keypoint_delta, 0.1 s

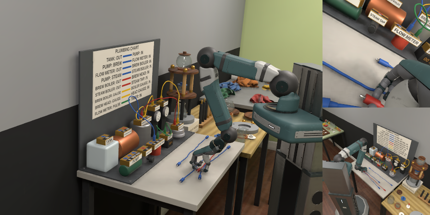R 220 779 1676, -11 99 -14, -79 0 61, 6, tips 18 27 106, 19 52 108, 7 44 74. Base. Camera 777, 2 27 96, 100 -6 0

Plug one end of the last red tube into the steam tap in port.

R500502499494501505504501498t499505500i501496498m500500498 B500500500
